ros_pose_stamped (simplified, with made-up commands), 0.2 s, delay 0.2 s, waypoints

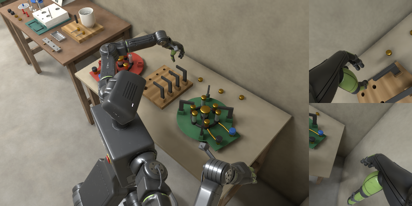R 300 -361 1153, 0 1 -100, 100 -1 0, 96, tips 15 -12 123, 21 106 124, 4 106 125, -13 107 122, -28 104 102. L 541 486 995, 0 0 -100, -97 -23 0, 36, tips 15 -22 124, 24 -73 125, 6 -73 125, -10 -41 66, -21 -39 59. Base. Camera -89 -639 2082, 24 60 -76, 90 -44 -6
right_pose: {position: {x: 0.3004, y: -0.3609, z: 1.1529}, orientation: {x: -0.711, y: -0.704, z: -0.003, w: 0.001}}
right_gripper: {position: 0.0960}
right_thumb: {thumb_x: 0.0149, thumb_y: -0.0120, thumb_z: 0.1231}
right_index: {index_x: 0.0211, index_y: 0.1057, index_z: 0.1242}
right_middle: {middle_x: 0.0040, middle_y: 0.1063, middle_z: 0.1253}
right_ring: {ring_x: -0.0125, ring_y: 0.1067, ring_z: 0.1216}
right_little: {little_x: -0.0281, little_y: 0.1044, little_z: 0.1022}
left_pose: {position: {x: 0.5410, y: 0.4860, z: 0.9954}, orientation: {x: -0.785, y: 0.619, z: 0.000, w: 0.002}}
left_gripper: {position: 0.0361}
left_thumb: {thumb_x: 0.0151, thumb_y: -0.0216, thumb_z: 0.1241}
left_index: {index_x: 0.0239, index_y: -0.0728, index_z: 0.1254}
left_middle: {middle_x: 0.0065, middle_y: -0.0727, middle_z: 0.1248}
left_ring: {ring_x: -0.0099, ring_y: -0.0406, ring_z: 0.0657}
left_little: {little_x: -0.0214, little_y: -0.0389, little_z: 0.0595}
base: {forward: 0.0000, left: 0.0000, turn_left: 0.000}

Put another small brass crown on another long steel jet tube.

right_pose: {position: {x: 0.2973, y: -0.3598, z: 1.1543}, orientation: {x: -0.707, y: -0.707, z: 0.000, w: 0.000}}
left_pose: {position: {x: 0.5383, y: 0.4872, z: 0.9966}, orientation: {x: -0.785, y: 0.619, z: -0.002, w: 0.002}}
left_gripper: {position: 0.0368}
left_thumb: {thumb_x: 0.0143, thumb_y: -0.0212, thumb_z: 0.1242}
left_index: {index_x: 0.0238, index_y: -0.0735, index_z: 0.1255}
left_middle: {middle_x: 0.0065, middle_y: -0.0728, middle_z: 0.1248}
left_ring: {ring_x: -0.0100, ring_y: -0.0407, ring_z: 0.0653}
left_little: {little_x: -0.0214, little_y: -0.0394, little_z: 0.0597}
base: {forward: 0.0154, left: -0.0117, turn_left: -0.032}
